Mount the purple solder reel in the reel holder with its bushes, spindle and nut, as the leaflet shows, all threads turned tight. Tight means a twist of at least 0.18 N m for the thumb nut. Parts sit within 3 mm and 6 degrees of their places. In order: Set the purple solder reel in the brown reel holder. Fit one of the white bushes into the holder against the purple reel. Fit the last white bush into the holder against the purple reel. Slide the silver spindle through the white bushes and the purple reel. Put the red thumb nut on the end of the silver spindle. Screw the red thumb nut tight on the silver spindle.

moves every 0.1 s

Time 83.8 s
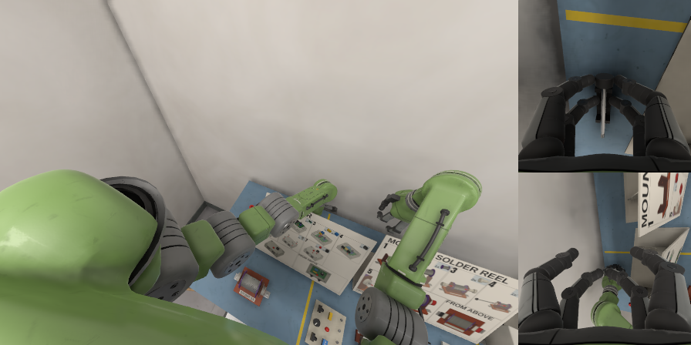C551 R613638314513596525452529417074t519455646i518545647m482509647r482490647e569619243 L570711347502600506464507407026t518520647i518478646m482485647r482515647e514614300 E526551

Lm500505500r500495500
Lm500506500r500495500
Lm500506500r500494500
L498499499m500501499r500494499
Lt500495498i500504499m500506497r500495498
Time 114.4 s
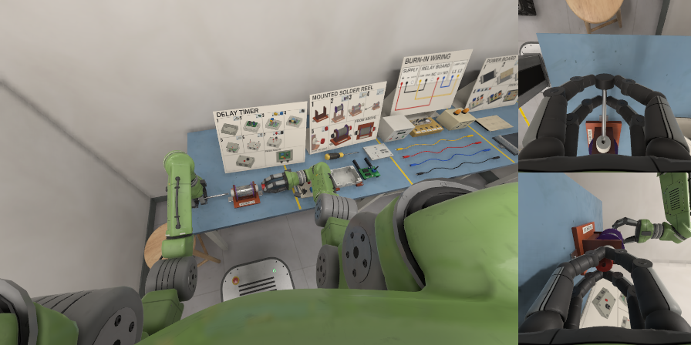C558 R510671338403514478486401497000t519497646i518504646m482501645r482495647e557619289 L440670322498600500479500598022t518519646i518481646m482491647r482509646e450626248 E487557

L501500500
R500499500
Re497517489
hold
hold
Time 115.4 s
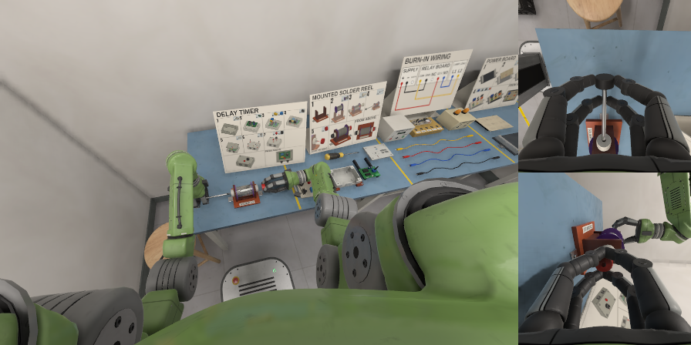C558 R510671338403514478486401497000t519497646i518504646m482501645r482495647e557619289 L442670323498600500479500598022t518519646i518481646m482491647r482509646e450626248 E487557

L502500500
L503499500
L503499500
L503499499
L503499499
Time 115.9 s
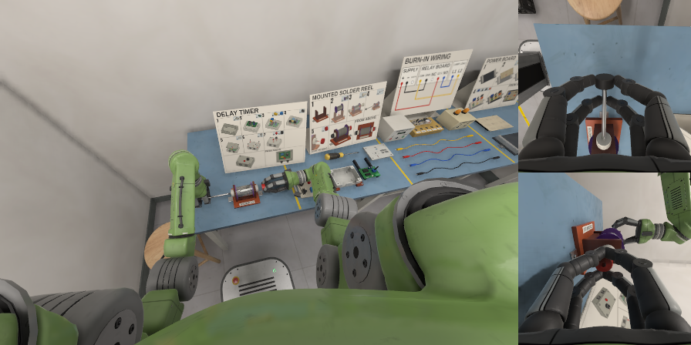C558 R510671338403514478486401497000t519497646i518504646m482501645r482494647e557619289 L444670323498600500479500598022t518519646i518481646m482491647r482509646e451626248 E487557

hold
hold
hold
L500500499
L504500500
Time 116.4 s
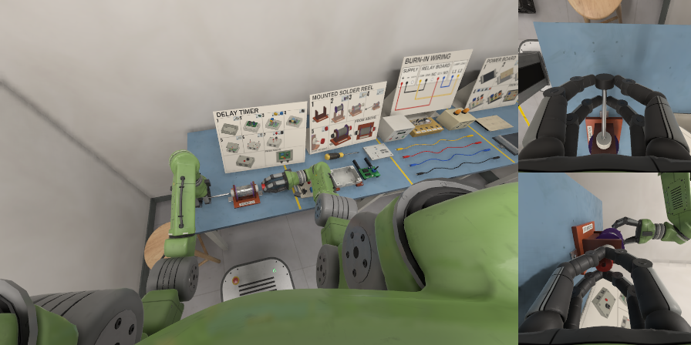C558 R510671338403514478486401497000t519497646i518504646m482501645r482494647e557619289 L444671323498600500479500598022t518519646i518481646m482491647r482509646e451626248 E487557

L511499502
L518499503
L521499504m500518492r500483492
L523499504
L524499504
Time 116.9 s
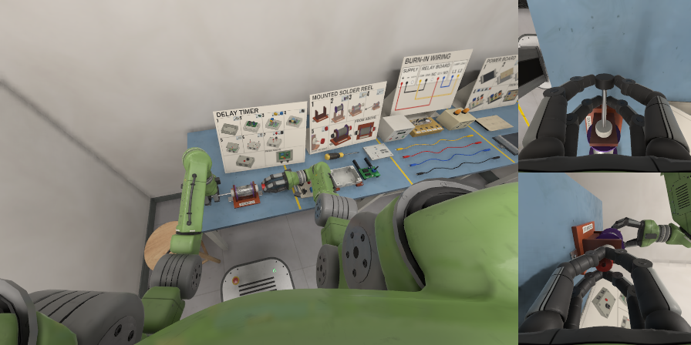C558 R510671338403514478486401497000t519497646i518504646m482501645r482494647e556619289 L455670325498600500479500598022t518519646i518481646m482491647r482509646e453625250 E487557

L523500504
L522499504
L519499504
L516499502
L511499501
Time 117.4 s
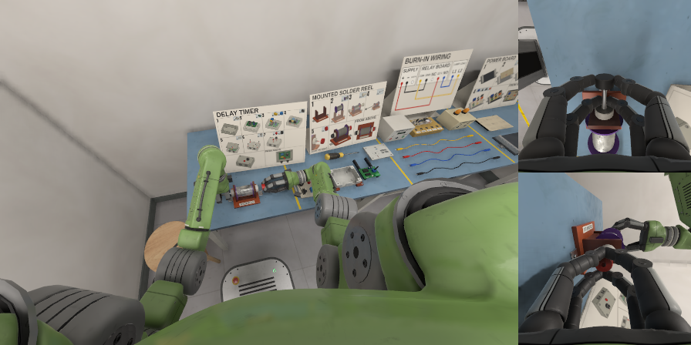C558 R510671338403514478486401497000t519497646i518504646m482501645r482494647e556619289 L465670328498600500479500598022t518519646i518481646m482491647r482509646e455624253 E487557

hold
hold
hold
hold
Lt500493497i500509497m500510496r500491496
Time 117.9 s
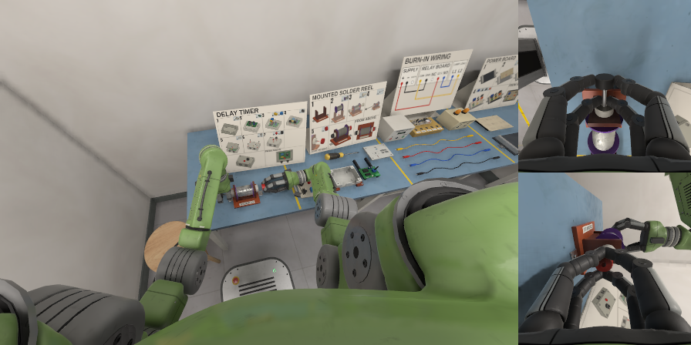C558 R510671338403514478486401497000t519497646i518504646m482501645r482494647e557619289 L466670328498600500479500598022t518519646i518481646m482491647r482509646e455624253 E487557

Lt500499500i500501500m500501500r500499500
Lt500501500i500499500m500499500r500501500
Lt500501500i500499500m500499500r500501500
Lt500502500i500498500m500498500r500502500
Lt500503500i500498500m500498500r500502500
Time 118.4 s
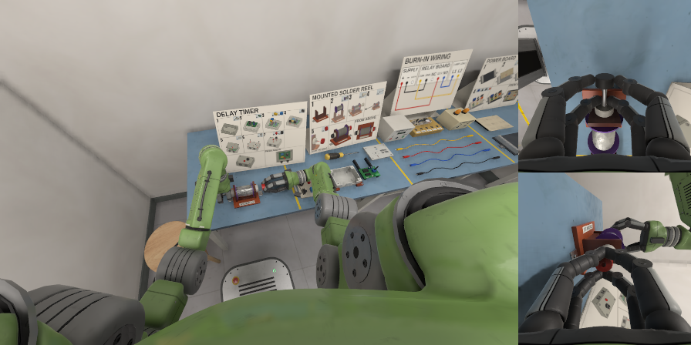C558 R510671338403514478486401497000t519497646i518504646m482501645r482494647e557619289 L465670328498600500479500598027t518521647i518478647m482488648r482512647e455624253 E487557

Lt500508500i500492500m500487499r500514500
Lt500513500i500487500m500479499r500521500
Lt500510500i500490500m500482499r500518500
Lt500504500i500495500r500510500
Lt500499500i500500499
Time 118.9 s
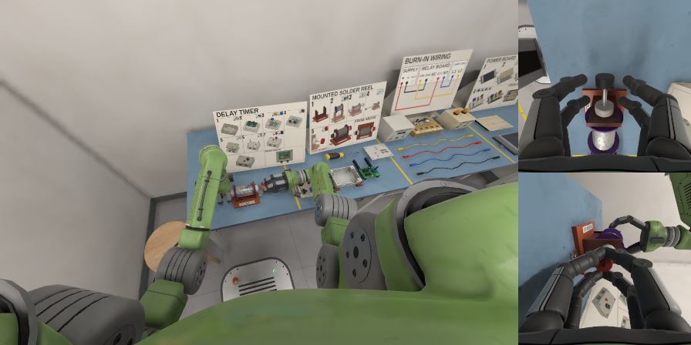C558 R510671338403514478486401497000t519497646i518504646m482501645r482494647e556619289 L465670328498600500479500598051t518533647i518467647m482469647r482532647e455624253 E487557

Li500501500
hold
hold
L498495499
L494485498
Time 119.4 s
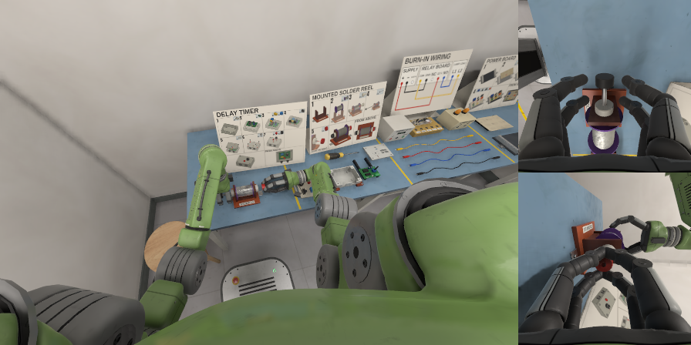C558 R510671338403514478486401497000t519497646i518504646m482501645r482494647e556619289 L465670328498600500479500598048t518532647i518468647m482468646r482532647e455624253 E487557

L491478497499496498500
L489477497496489496500
L489484498492482493500
R499499499 L492493499490477491500
L494500499489474489500
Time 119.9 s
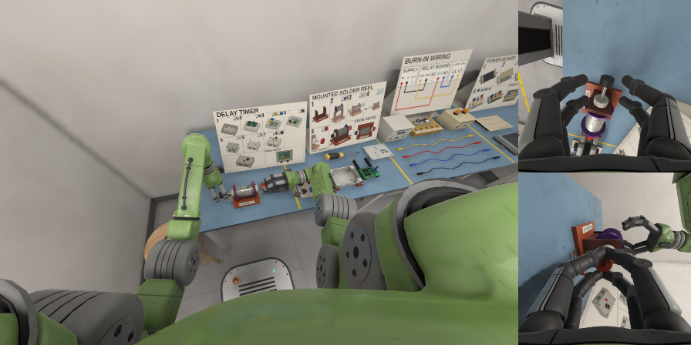C558 R509671338403514478486401497000t519497646i518504646m482501645r482494647e556619289 L461661327511599490453514587048t518532647i518468647m482468646r482532647e453615257 E487557

L494502499488472489500
L494502499487472489500
L495502499487473490500
L495502499486473490500
L495503498485473490500
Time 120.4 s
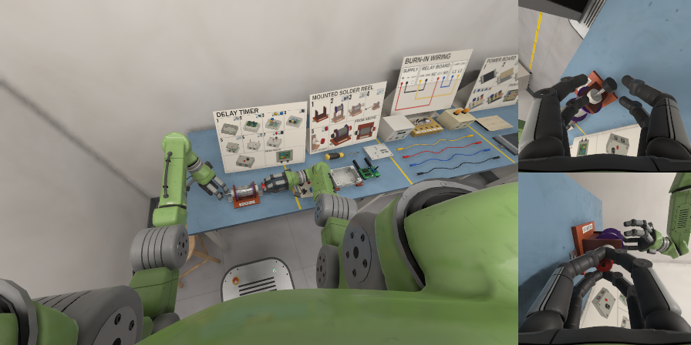C558 R509671338403514478486401497000t519497646i518504646m482501645r482494647e556619289 L459663326538590478423544547048t518532647i518468647m482468646r482532647e447607263 E487557

L494503498485474490500
L494503498485475491500
L495503498484475491500e487500509
Re500500500 L495503498482475490500e487508508
L495503498482476490500e487508507
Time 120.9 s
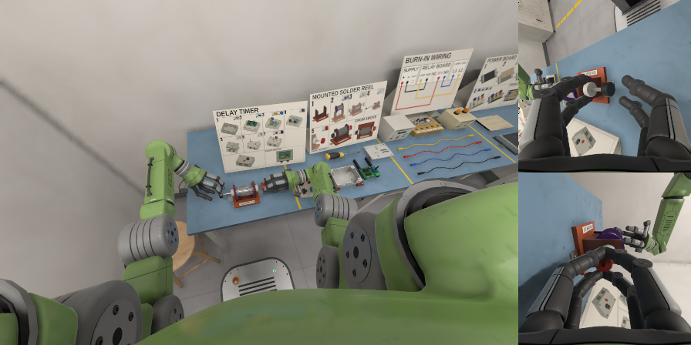C558 R509670338403514478486401497000t519497646i518504646m482501645r482494647e556618289 L457663326564573477424564493048t518532647i518468647m482468646r482532647e441604267 E487557

L495503498481477490500
L495503498480477490500
L495504498480478489500
L496504497480479489500
L496504497479480488500
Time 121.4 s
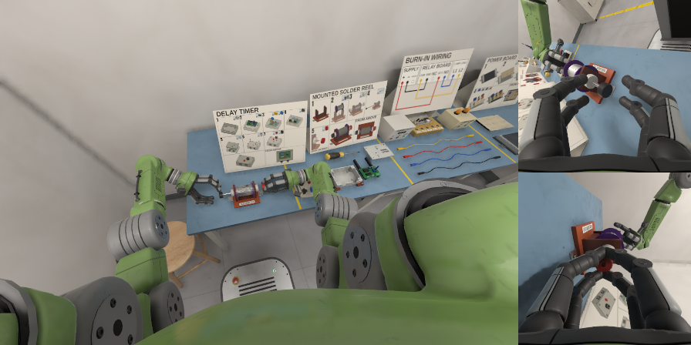C558 R510670338403514478486401497000t519497646i518504646m482501645r482494647e557618289 L456665325584551484450564442048t518532647i518468647m482468646r482532647e434605270 E487557

L496503497479480488500
L496503497478481487500
L496504497478482486500
L496504497478483485500
L497504497478483485500
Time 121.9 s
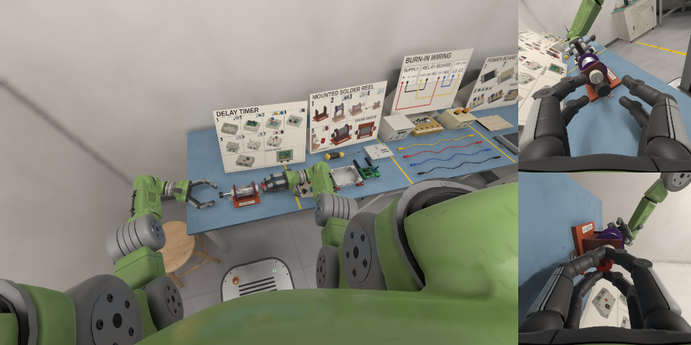C558 R510670338403514478486401497000t519497646i518504646m482501645r482494647e557618289 L454666325597524499490540409048t518532647i518468647m482468646r482532647e429612269 E487557

L497503497477483485500
L497503497478485485500
L497503497481487486500
L498503497485489488500
L499502498489491491500
